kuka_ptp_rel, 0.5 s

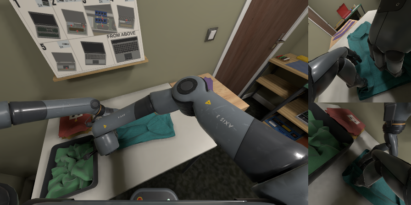R joints 90 -2 -101 79 -131 59 -86, 379 232 20, -2 -1 -100, 91 42 -3, 35, tips 17 21 124, 26 72 125, 6 72 125, -15 72 121. L joints 61 76 -90 106 118 -28 -56, 501 223 20, 1 -2 -100, -29 96 -2, 55, tips 16 -11 123, 27 -83 125, 6 -81 125, -15 -76 121. Torso joints 738. Base. Head 0 49. Camera 128 0 640, 66 0 -75, 0 -100 0

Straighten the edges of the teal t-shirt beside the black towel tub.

R: PTP_REL {A1 -1.22, A2 0.25, A3 1.18, A4 -1.00, A5 -0.47, A6 0.28, A7 -1.92}
R: GRIP(11.8)
R: SET_thumb({thumb_x 0.4, thumb_y 10.9, thumb_z -1.2})
R: SET_index({index_x -0.9, index_y -9.3, index_z -0.7})
R: SET_middle({middle_x 0.0, middle_y -7.8, middle_z -0.3})
R: SET_ring({ring_x 1.0, ring_y -9.0, ring_z 0.1})
L: PTP_REL {A1 0.12, A2 0.10, A3 -0.01, A4 0.13, A5 -0.03, A6 -0.06, A7 0.13}
L: GRIP(53.1)
SET_torso({t1 -1.1})
